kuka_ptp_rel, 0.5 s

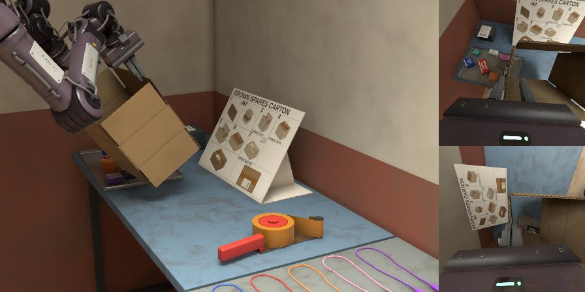R joints 36 5 -52 104 30 -103 -67, 543 24 1207, 55 2 -84, -84 -2 -55, 2. L joints 30 59 -32 136 -84 -54 139, 461 223 1172, 66 2 -75, 1 -100 -2, 32. Torso joints 940. Base. Camera -166 -1484 1511, 52 80 -30, 84 -54 -1

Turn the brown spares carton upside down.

R: PTP_REL {A1 -2.62, A2 -3.72, A3 16.79, A4 -5.44, A5 -3.67, A6 -5.44, A7 -12.18}
R: GRIP(0.4)
L: PTP_REL {A1 0.15, A2 -0.15, A3 -0.11, A4 0.08, A5 -0.35, A6 -0.09, A7 0.33}
